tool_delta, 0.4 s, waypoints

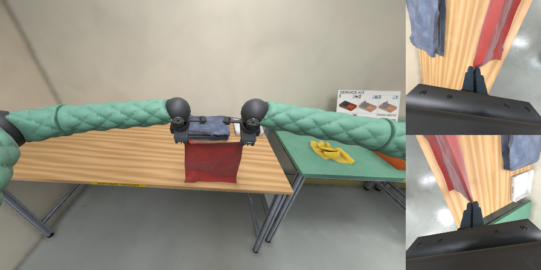R 176 401 550, 4 90 44, 5 -44 89, 2. L -80 401 567, 2 89 45, -5 45 -89, 4. Base. Head 3 33. Camera 1454, 0 55 83, 100 0 0

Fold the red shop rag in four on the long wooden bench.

R499525549503501500498 L500476550496500500496 B500500500
